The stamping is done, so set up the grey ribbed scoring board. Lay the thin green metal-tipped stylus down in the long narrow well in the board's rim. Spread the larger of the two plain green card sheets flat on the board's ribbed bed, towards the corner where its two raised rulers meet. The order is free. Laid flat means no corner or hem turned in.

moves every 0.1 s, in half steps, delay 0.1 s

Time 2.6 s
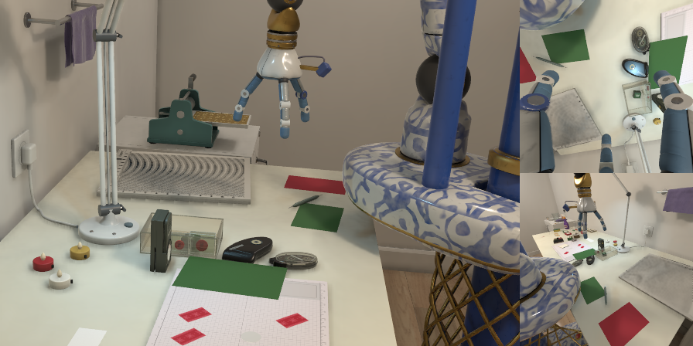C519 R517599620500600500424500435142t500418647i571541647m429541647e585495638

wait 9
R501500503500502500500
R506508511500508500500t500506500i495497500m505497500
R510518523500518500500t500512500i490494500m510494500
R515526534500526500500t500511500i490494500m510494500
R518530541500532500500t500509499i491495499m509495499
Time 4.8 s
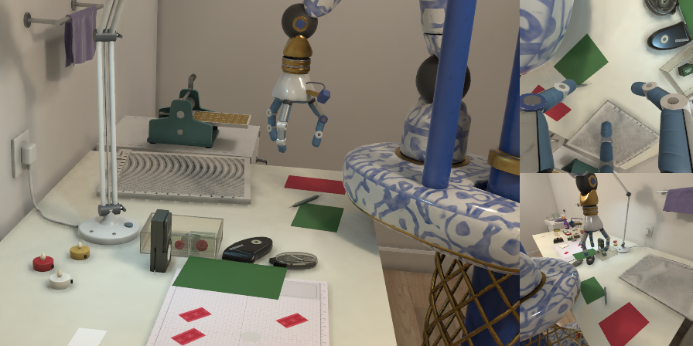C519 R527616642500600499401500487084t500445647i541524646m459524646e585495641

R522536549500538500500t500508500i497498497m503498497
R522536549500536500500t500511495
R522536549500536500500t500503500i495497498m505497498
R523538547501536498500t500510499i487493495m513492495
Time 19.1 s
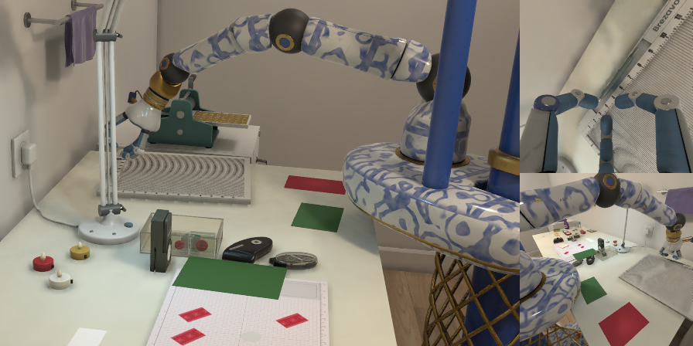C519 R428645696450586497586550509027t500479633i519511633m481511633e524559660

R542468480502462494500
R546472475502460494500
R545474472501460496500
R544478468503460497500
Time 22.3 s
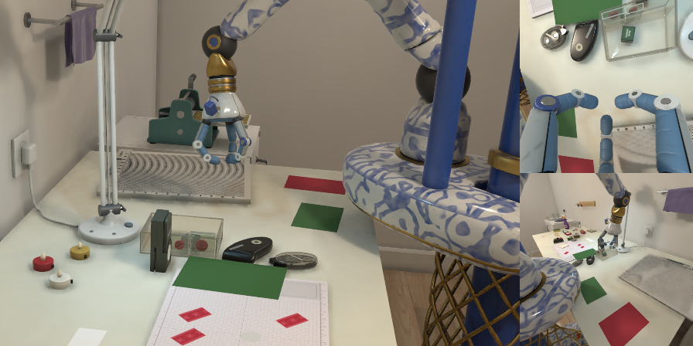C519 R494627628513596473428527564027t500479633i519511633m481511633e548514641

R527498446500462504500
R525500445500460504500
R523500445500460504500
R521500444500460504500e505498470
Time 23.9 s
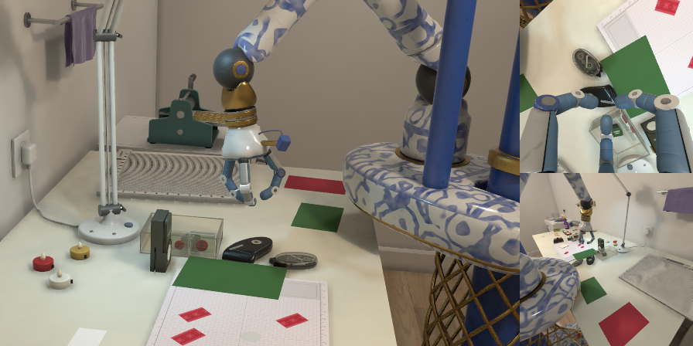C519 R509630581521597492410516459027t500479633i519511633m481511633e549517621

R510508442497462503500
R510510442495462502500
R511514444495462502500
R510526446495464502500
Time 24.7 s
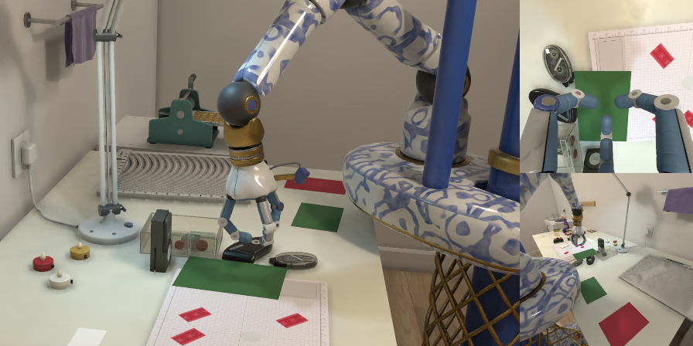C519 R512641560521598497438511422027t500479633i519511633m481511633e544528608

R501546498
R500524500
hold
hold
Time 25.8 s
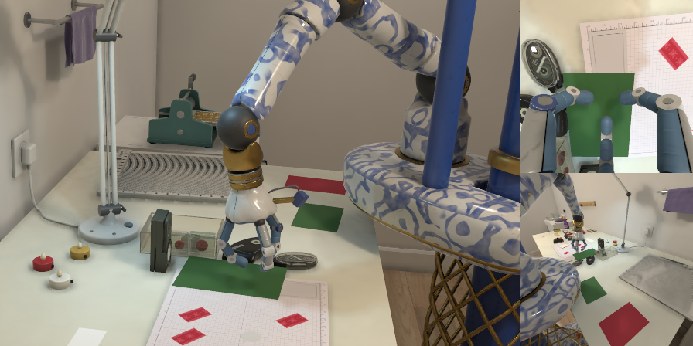C519 R512650559521598497438511422056t500463641i531518641m470518641e541535606

Rt500452483
Rt500476487i520512487m479512487
Ri507504494m493504494
Rm498501498
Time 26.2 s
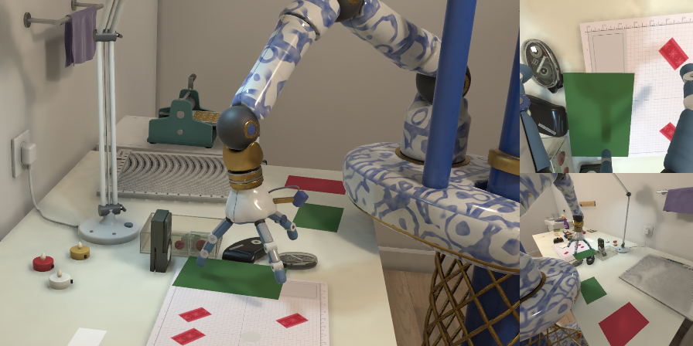C519 R512650559521598497438511422142t500393629i593554631m406554631e541535606

Rt500502502i498499502m504498503
R499504502t500508507i492495506m507496504
R497508503t500505505i497498503m501499500
R497510503t500505503i492495506m505497502
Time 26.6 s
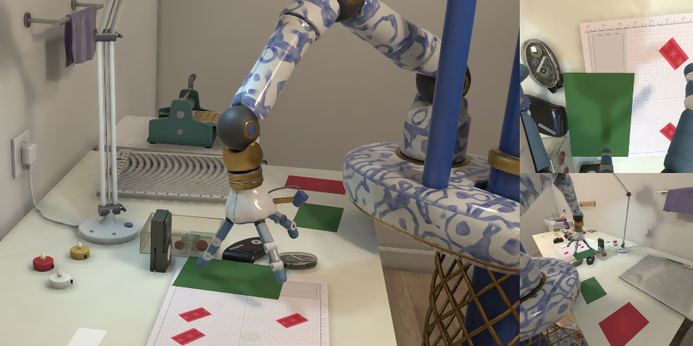C519 R512650559521598497438511422142t500394630i592553632m410552635e541535606

R497510503t500504503i499500500m495503495
R499510504t500505504i498499501m501500499
R497512501i498499500m501499499
R497512501i497498502m503498502
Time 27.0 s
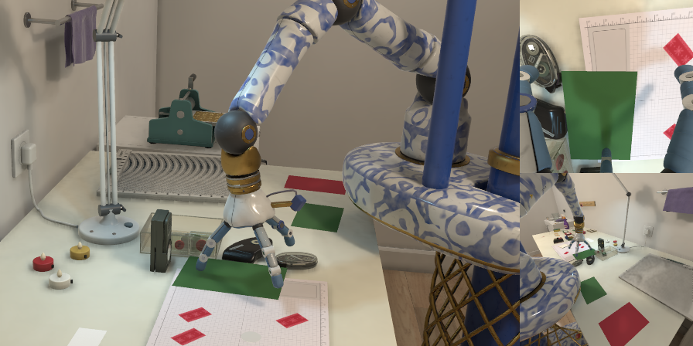C519 R511652560521598497438511422142t500401635i588551635m410552633e540536606

R499510502i497498502m504497503
R499508502t500508504i492496505m509495506
R500508500t500501500i499499501m501499501
R503508499500502500500m501499501
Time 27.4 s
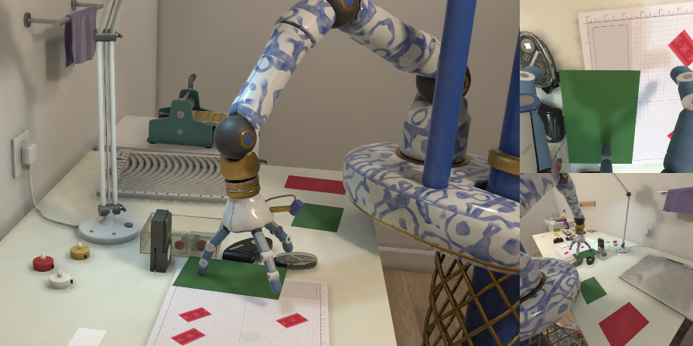C519 R511654560521598497438511422142t500405638i583548637m415549636e539538605

R504510500t500496498m502500501
R511508498m502499502
R522506493m503499503
R537504486m505498504
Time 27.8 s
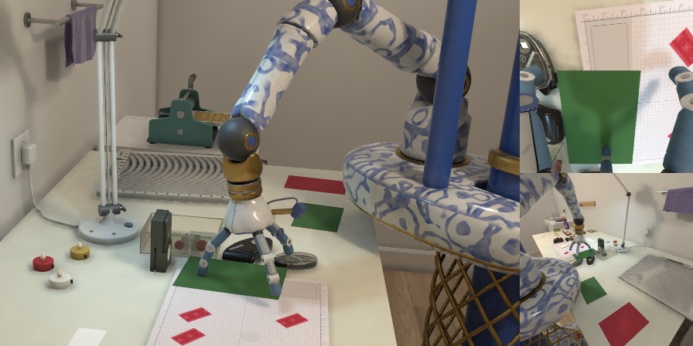C519 R511655560519598497437509423142t500403637i583548637m413550635e540537605

R551504483m508496506
R564504484m509495507
R576504486m510495507
R582504488m511494507e528480483
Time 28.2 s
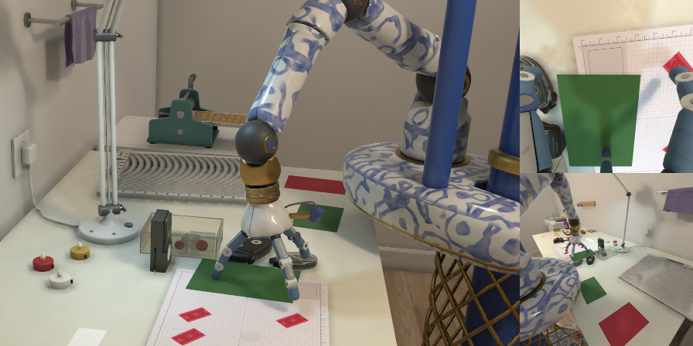C519 R520655557518598497437509423142t500403637i583548637m411551633e543534602

R586504488m512494507
R588504489m512493507
R588504489m512493507
R585506490
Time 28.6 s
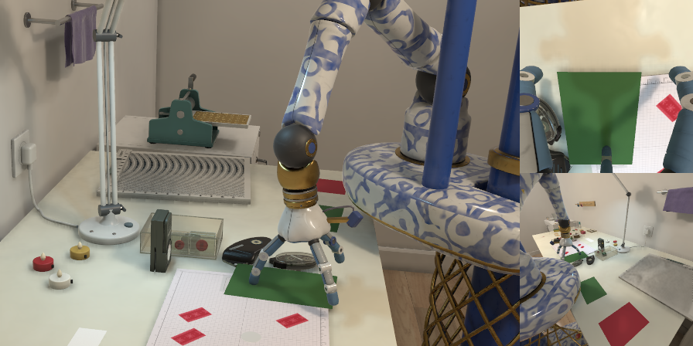C519 R537655554518598497437509423142t500403637i583548637m415550636e551528598

R581506490m510494507
R572506491
R560506493m511493507
R549506495
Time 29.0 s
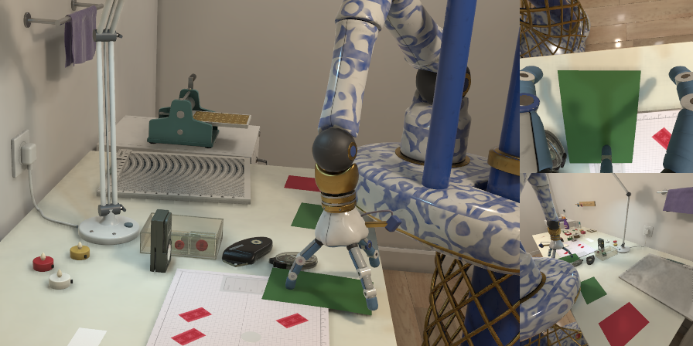C519 R552655552517598497437509423142t500403637i583548637m415550636e558525595

R536506497
R522506500m512493507
R511506500
hold
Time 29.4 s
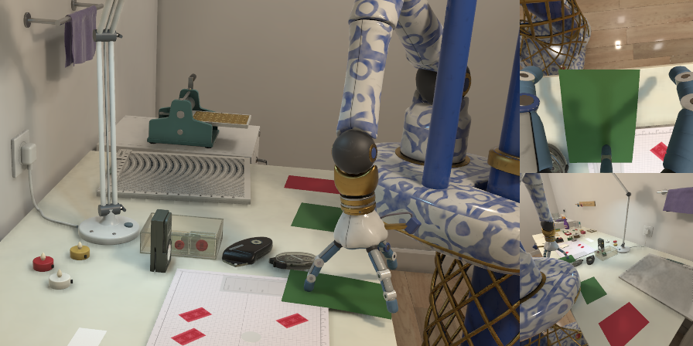C519 R559655551517598497437509423142t500403637i583548637m415549636e561524593

Rm512493508
R504504501t500503503i498499502m508495506
R501496503500500496500t500506504i496498503m506497505
R497488503500498500500t500506504
R492482505501500503500t500503501m504498502
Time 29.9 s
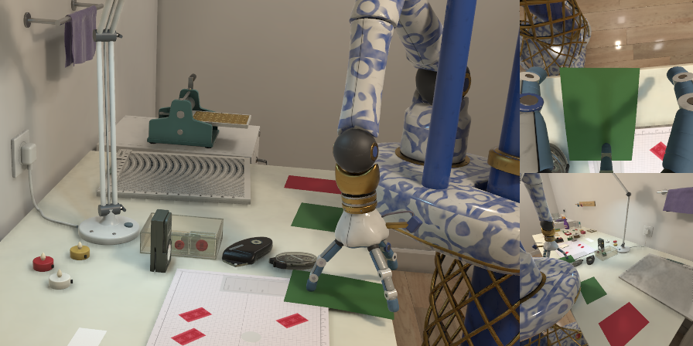C519 R559654551517598497437509423142t500407640i581547639m418547639e562523593

R484482507500500504500t500508504i490494506m510494505
R476488508502500507500t500501501i499500501m501499501
R469496509502500511500t500501501i497498502m503498502
R463498512503500514500t500497499i503502499m497502499
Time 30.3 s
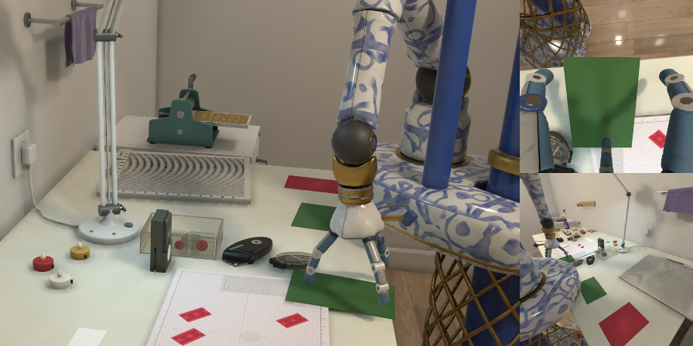C519 R555651552512599498437506423142t500412643i576544643m424544643e563521595

R459500512502500516500
R454502513502500518500
R456502513502502518500
R460504515504502519500
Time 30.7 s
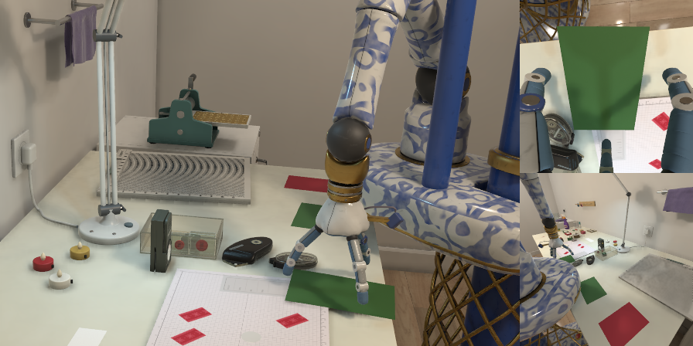C519 R546652555501600500437500423142t500410642i579546642m422545642e566520593

R463508512502500516500
R474518507502500511500
R483524504
R495524502
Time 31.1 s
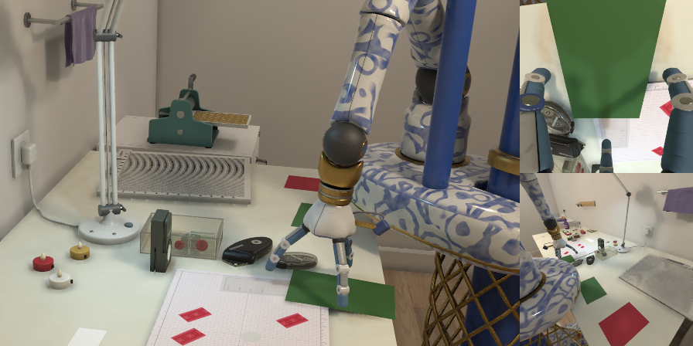C519 R539654557492600501436496423142t500410642i579546642m422545642e569521590

R499520502
R499516502
R500512500
R500506500
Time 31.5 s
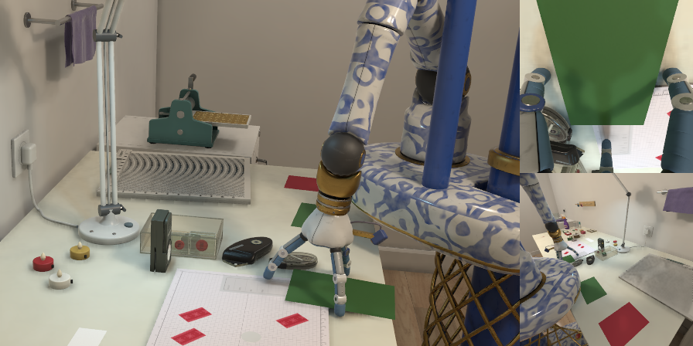C519 R539658558492600502436496423142t500409642i579546642m422545642e567524588

Rt500501500
Ri499499500
hold
Rt500504502i496497502m503498502
R500500500t500505502i494496503m505497502
R500498500m505497502
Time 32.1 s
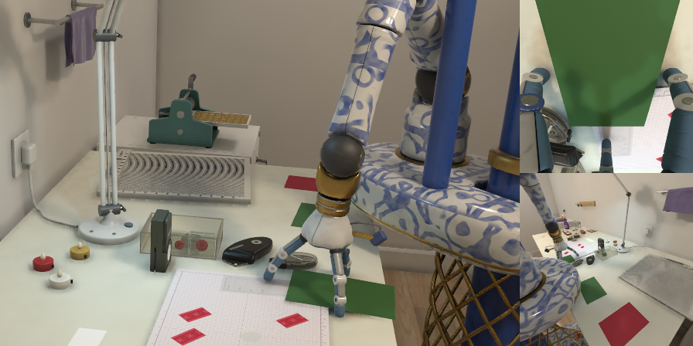C519 R539659558492600502436496423142t500409642i578545642m423544643e567524588

Ri495497503
R500498500m501499501
Rt500504503i495497503m502498502
Rt500504503i495497503m503498502
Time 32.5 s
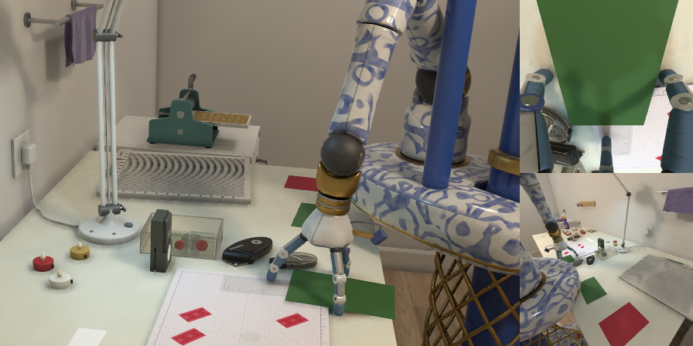C519 R539658558492600501436496423142t500413643i575543644m427542645e567524588

R500500500t500505503i495497503m503498502
Rt500505502i495497503m503498502
R500500500t500506502i494497503m503498502
Ri494497503
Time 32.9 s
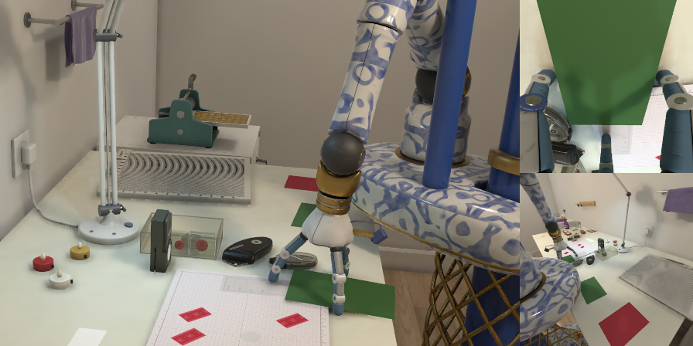C519 R539658557492600501436496423142t500415645i572542646m431540647e567524588

Rt500505502m502499501
Rt500506503i494496503m503499501
hold
hold
hold
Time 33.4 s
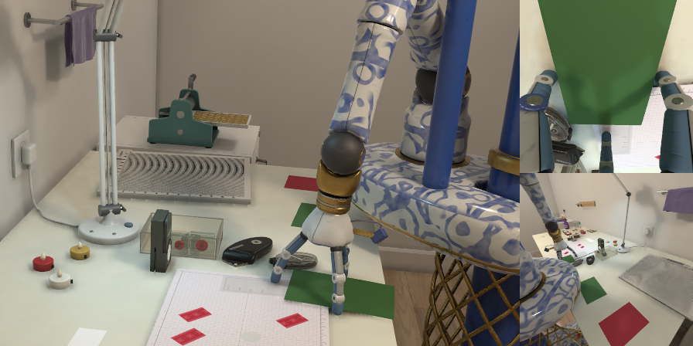C519 R539658557492600501436496423142t500417646i571542646m434538649e567524588

hold
hold
R498500499
R498496499
R500492500
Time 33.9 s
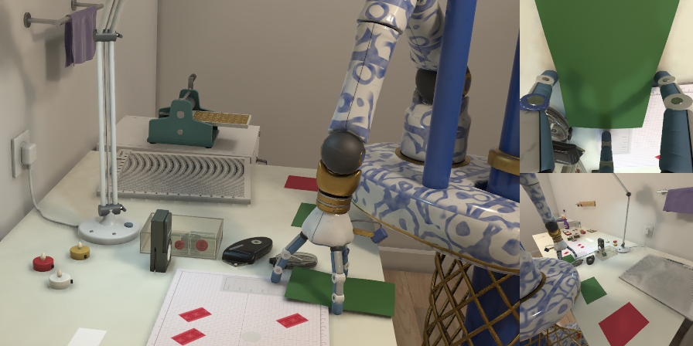C519 R539657557492600501436496423142t500418647i570541647m434538649e567523589

R500490500
R499484502
R499478502
R502474501
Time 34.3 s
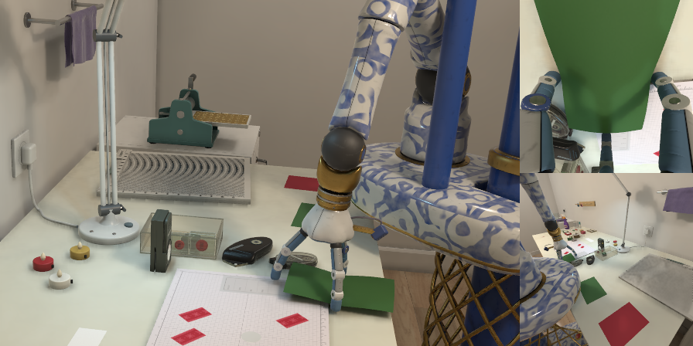C519 R538655557491600501436496423140t500420648i567540648m435538649e568522589

R502474501
R500474500
R500476500
R500482500
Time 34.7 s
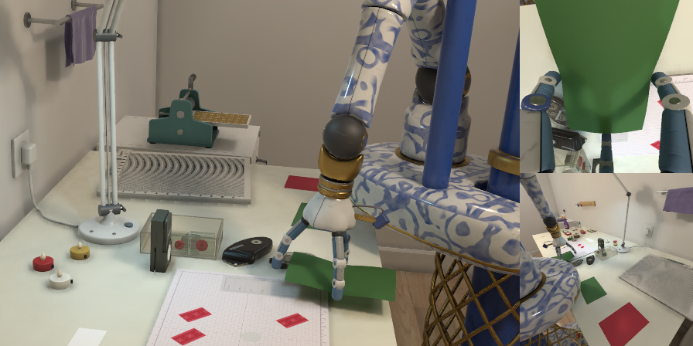C519 R539650558491600501436496423140t500420648i567540648m435538649e570518592

R500490500
hold
hold
hold
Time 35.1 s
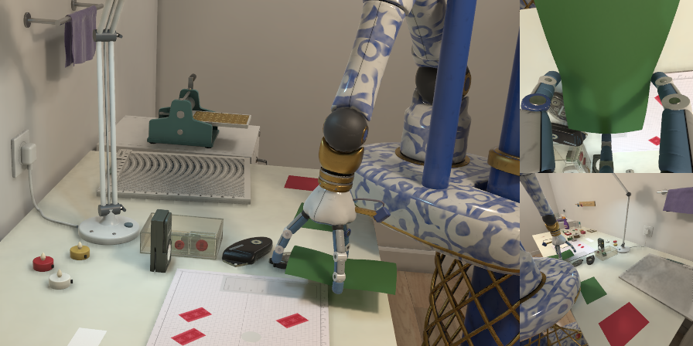C519 R539648557491600501436496423140t500421648i567540648m435538649e570517594

R497482507
R492462516
R482446530
R473444548502498501500
R462452571501496503500
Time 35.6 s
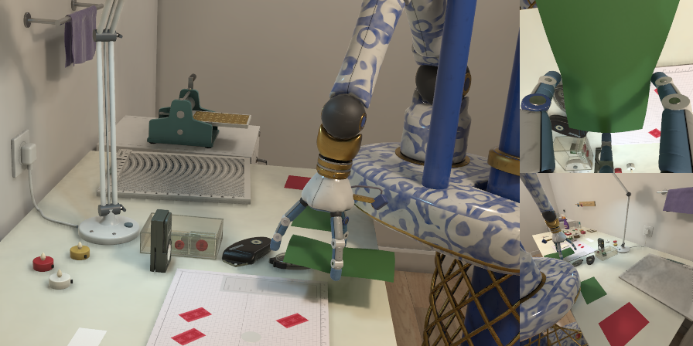C519 R537641561491600501436495423140t500421648i567540648m435538649e571513599

R454466587501496503500
R448478596
R445484599502496501500
R445488599501496503500
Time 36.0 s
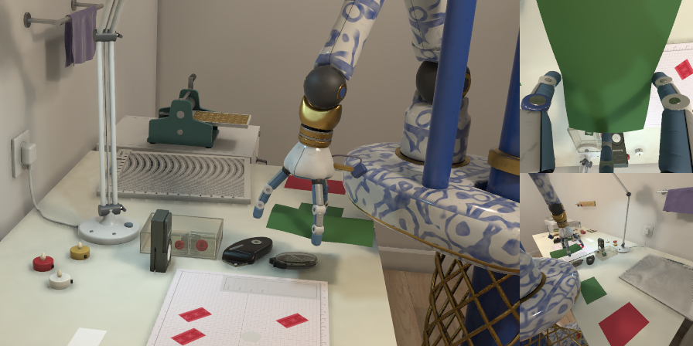C519 R528633577490599501438495422140t500421648i567540648m435538649e570506611

R447488600501496503500
R445488599501496503500
R444490601501496503500
R443490598501496503500e484498543
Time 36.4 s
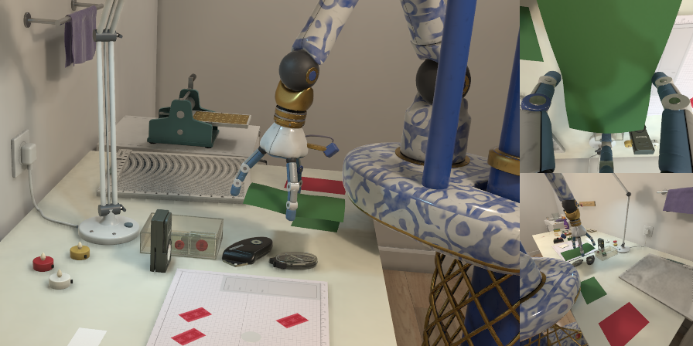C519 R517631598489599501441494420140t500421648i567540648m435538649e567504623

R443490598501496503500e484500541
R442492596
R441494597501496503500
R439494597
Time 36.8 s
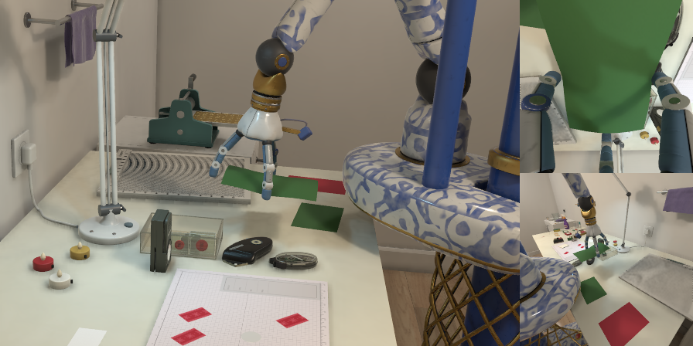C519 R505629619487599501443493418140t500421648i567540648m435538649e563504633

R439494597501496503500
R437494596501496503500
R436496593501496503500
R434498593501496503500
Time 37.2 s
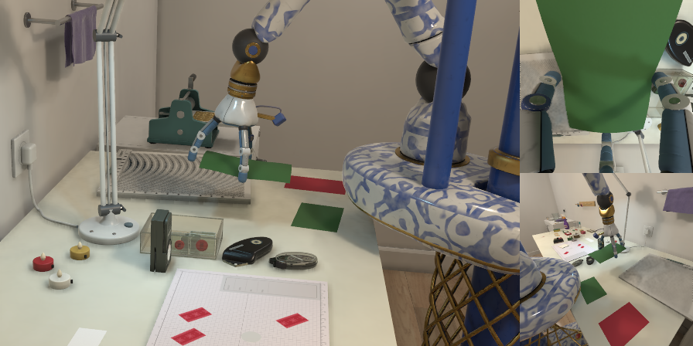C519 R492628639486599500446493416140t500421648i567540648m435538649e557507644

R434498593
R436498593500496504500
R434500593
R434500593500496504500
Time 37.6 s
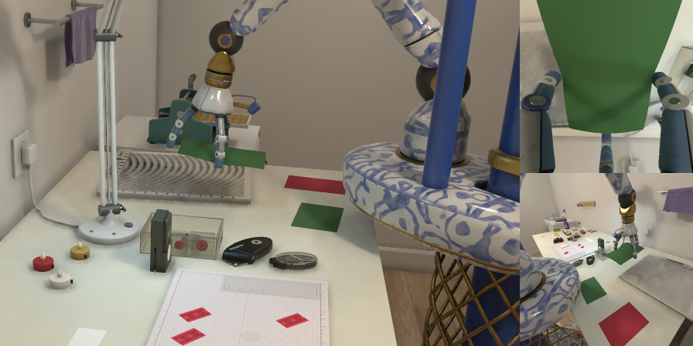C519 R481627656486599500448493415140t500421648i567540648m435538649e551513655

R433500590
R430506587501496503500
R428516577501496503500
R429528556
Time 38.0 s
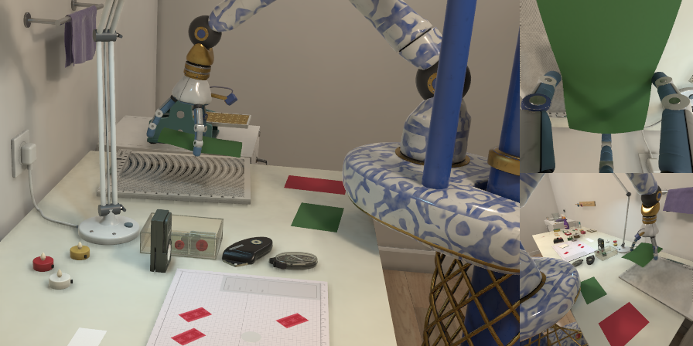C519 R465628678484599499451491413140t500421648i567540648m435538649e543523665

R434534533
R448532512
R465526502501500503500
R482514497
